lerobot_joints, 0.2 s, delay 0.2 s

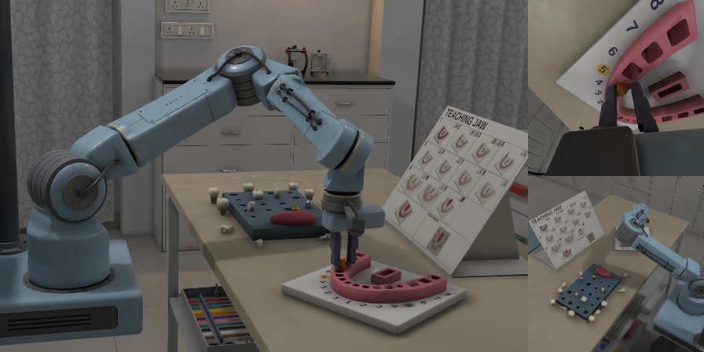R joints -21 61 -77 107 40 84 161, 511 -198 60, 0 0 -100, 99 12 0, 20. Torso joints 523. Base. Camera 41 -1372 494, 26 94 -23, 96 -26 3
{"j1.pos": -21.5, "j2.pos": 61.1, "j3.pos": -76.8, "j4.pos": 106.5, "j5.pos": 40.3, "j6.pos": 84.2, "j7.pos": 161.4, "grip.pos": 27, "t1.pos": 522.6, "forward.pos": 0.0, "left.pos": 0.0, "turn_left.pos": 0.0}

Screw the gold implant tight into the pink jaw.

{"j1.pos": -20.3, "j2.pos": 58.0, "j3.pos": -73.1, "j4.pos": 106.5, "j5.pos": 39.1, "j6.pos": 79.8, "j7.pos": 149.3, "grip.pos": 27, "t1.pos": 522.5, "forward.pos": 0.0, "left.pos": -0.2, "turn_left.pos": 0.0}
